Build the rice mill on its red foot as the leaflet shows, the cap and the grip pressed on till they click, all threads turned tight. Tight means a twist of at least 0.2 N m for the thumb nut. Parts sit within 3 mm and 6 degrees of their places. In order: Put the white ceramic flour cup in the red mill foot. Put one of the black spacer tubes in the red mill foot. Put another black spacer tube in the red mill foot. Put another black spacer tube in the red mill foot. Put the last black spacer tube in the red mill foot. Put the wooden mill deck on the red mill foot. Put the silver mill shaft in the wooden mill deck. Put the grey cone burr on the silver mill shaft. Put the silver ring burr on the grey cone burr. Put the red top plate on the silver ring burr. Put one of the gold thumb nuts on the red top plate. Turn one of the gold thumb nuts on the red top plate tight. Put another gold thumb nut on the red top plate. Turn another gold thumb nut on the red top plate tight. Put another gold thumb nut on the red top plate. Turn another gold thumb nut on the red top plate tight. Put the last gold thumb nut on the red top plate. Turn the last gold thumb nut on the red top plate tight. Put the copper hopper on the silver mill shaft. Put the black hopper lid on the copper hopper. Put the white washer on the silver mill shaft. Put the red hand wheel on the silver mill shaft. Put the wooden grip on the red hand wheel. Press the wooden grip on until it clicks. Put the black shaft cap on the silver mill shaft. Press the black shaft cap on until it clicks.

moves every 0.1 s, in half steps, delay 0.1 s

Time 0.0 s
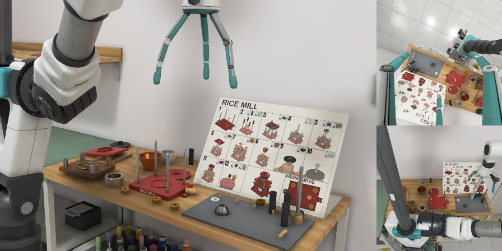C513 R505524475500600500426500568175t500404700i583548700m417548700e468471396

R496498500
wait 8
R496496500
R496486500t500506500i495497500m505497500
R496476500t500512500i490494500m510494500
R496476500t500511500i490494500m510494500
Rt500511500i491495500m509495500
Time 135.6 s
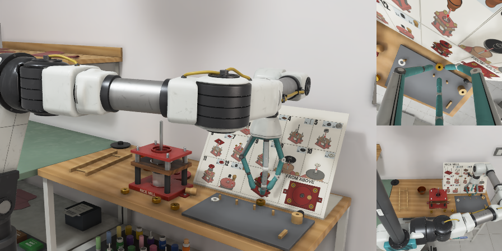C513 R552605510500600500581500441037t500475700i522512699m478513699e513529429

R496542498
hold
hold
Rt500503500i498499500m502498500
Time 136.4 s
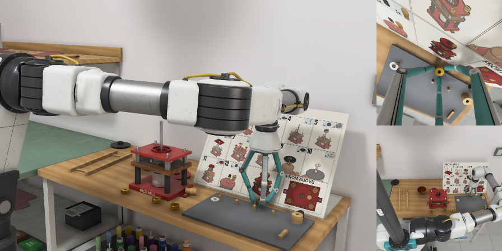C513 R552612510500600500581500441029t500480699i518510699m482510699e513530429

Rt500502499i497498499m503498499
Rt500507498i490494497m509495497
Rt500512496i485491494m515492494
hold
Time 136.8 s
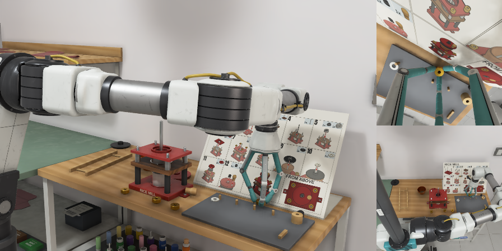C513 R552612510500600500581500441022t500483699i515509699m485508699e513530429

Rm513492495
hold
hold
R492474504500498500500
R482452509500492500500
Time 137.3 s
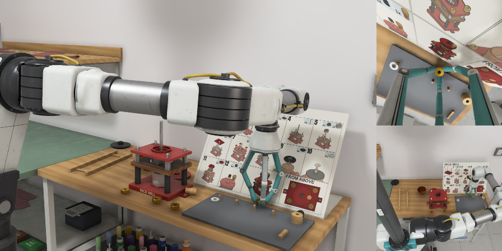C513 R552612510500600500581500441020t500484699i514509699m486508698e513530429

R455434524500474500500
R428428540500454500500
R407428553500440500500
R397430559500434500500
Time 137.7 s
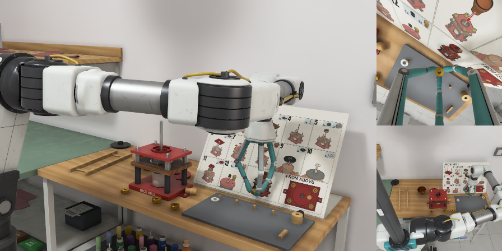C513 R547604513500600500587500451020t500484699i514509699m486508698e513529430

R393432559500432500500i487491495m512491496
R391432559500430500500
R391434559500430500500e514482549
R391434559500432500500
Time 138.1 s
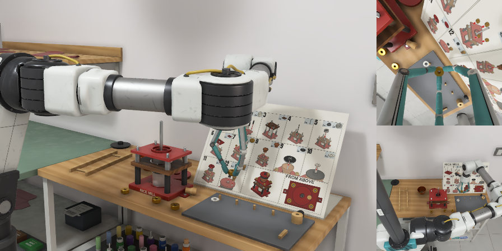C513 R529592523500600500600500491020t500484699i514509699m486508699e515527437

R391434561500432500500
R391434559498432500500
R393436559498430502500
R397442557500434502500
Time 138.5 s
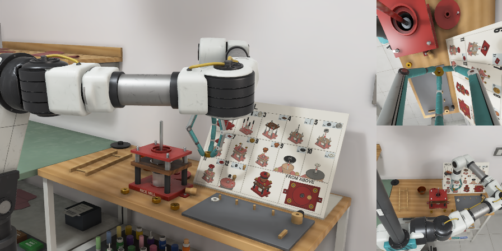C513 R511582533501600500596499529020t500484699i514509699m486508699e518524448

R418466544500448502500
R443496529500466500500
R471510513500482500500
hold
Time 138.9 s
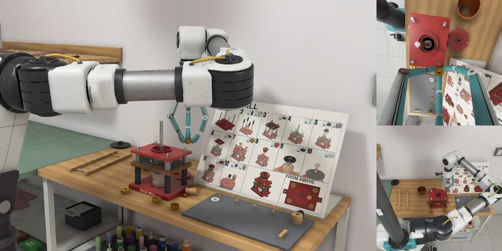C513 R499577540500600500584500554020t500484699i514509699m486508699e519523456

Ri488490495m512491495
hold
hold
R496500500
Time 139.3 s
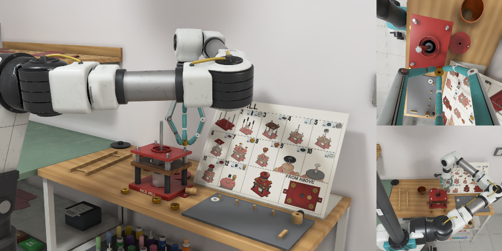C513 R498578541500600500583500556020t500484699i515508699m486508699e519523456

R496504500500500502500
R496508502
R496510502
R496512500
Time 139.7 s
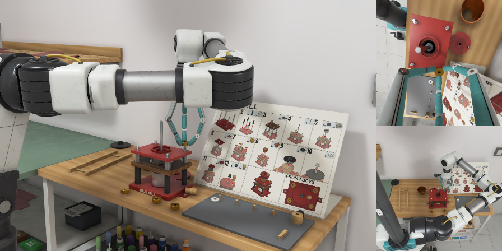C513 R498579541499600500583501556020t500484699i515508699m486508699e519524456

R496512500
R496496500t500512496i486490494m513490495
R496492500t500511496i487491495m511490495
hold
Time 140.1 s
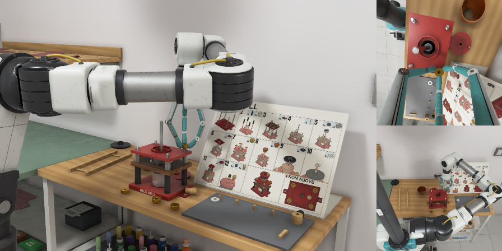C513 R498581541499600500583501556020t500484699i514508699m486508699e519524456

Ri488491495
hold
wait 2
R498496498
R498494498
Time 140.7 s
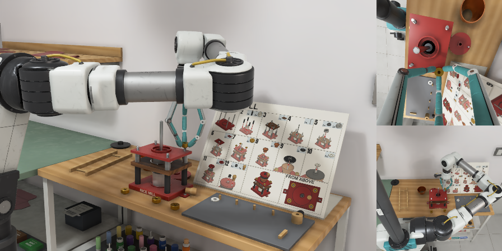C513 R498580541499600500583501556020t500484699i514508699m485507699e519524456

R498498498
R498502500
R498508500i489490495m512492495
R498510500
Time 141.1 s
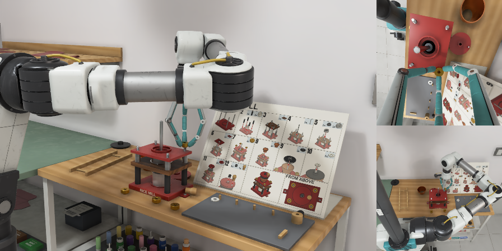C513 R498580541499600500583501556020t500483699i514508699m486507699e519524456

R498510498
R496510498502500500500
hold
R496502500
